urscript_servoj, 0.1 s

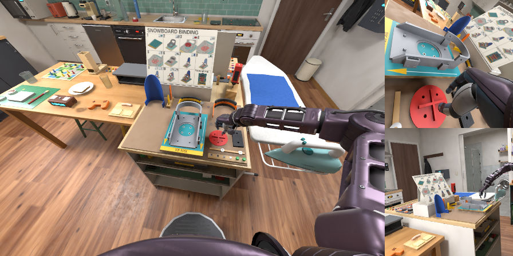R joints 91 48 -114 103 65 -33 32, 525 -126 81, 0 0 -100, 79 61 0, 13, tips 13 22 105, 13 57 105, 5 37 63, -8 33 56, -18 33 50. Torso joints 721. Base. Head 2 51. Camera 128 0 577, 63 2 -77, 3 -100 0
servoj([1.5848, 0.8389, -1.9907, 1.7927, 1.1303, -0.5778, 0.5553])
rq_move(215)
set_thumb([0.013, 0.022, 0.105])
set_index([0.013, 0.057, 0.105])
set_middle([0.005, 0.037, 0.063])
set_ring([-0.008, 0.033, 0.056])
set_little([-0.018, 0.033, 0.050])
set_torso([0.721])
set_base([0.000, 0.000, 0.0000])
set_head([0.0307, 0.8819])

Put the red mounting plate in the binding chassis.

servoj([1.5336, 0.8249, -1.9880, 1.7646, 1.0791, -0.5553, 0.5765])
rq_move(213)
set_thumb([0.013, 0.021, 0.105])
set_index([0.012, 0.058, 0.105])
set_ring([-0.009, 0.034, 0.055])
set_little([-0.018, 0.033, 0.049])
set_base([0.000, 0.000, -0.0005])
set_head([0.0286, 0.8821])
